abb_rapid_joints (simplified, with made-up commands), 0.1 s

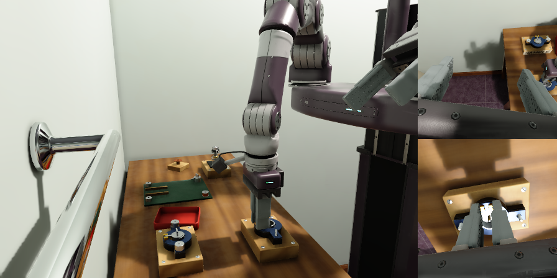R joints -37 56 22 75 0 28 -131, 418 84 59, -1 0 -100, -20 -98 0, 17. L joints 43 -5 23 136 103 40 16, 390 310 350, 76 -13 -63, -35 -91 -22, 94. Torso joints 799. Base. Camera 764 601 401, -39 -89 -25, -91 41 -2
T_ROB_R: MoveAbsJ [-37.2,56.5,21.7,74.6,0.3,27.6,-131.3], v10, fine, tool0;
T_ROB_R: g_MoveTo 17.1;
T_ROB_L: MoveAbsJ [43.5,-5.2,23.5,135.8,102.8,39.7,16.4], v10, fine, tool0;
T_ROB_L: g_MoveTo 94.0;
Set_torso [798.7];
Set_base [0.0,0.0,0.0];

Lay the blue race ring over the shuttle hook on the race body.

T_ROB_R: MoveAbsJ [-37.3,56.5,21.6,74.6,0.3,27.7,-131.2], v10, fine, tool0;
T_ROB_R: g_MoveTo 27.1;
Set_base [-0.1,-0.1,0.0];
